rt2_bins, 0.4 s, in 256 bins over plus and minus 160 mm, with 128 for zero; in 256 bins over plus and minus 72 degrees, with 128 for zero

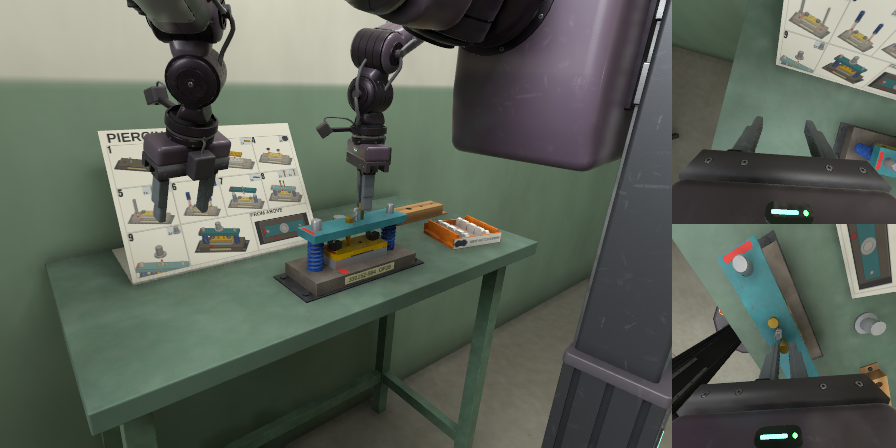R 373 -2 145, -1 0 -100, 90 -44 -1, 13. L 438 345 183, 34 2 -94, 7 -100 1, 60. Base. Camera -177 614 391, 67 -66 -34, -69 -72 4

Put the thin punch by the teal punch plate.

0 128 128 113 128 128 128 255 128 128 128 128 128 128 116 128 128 128
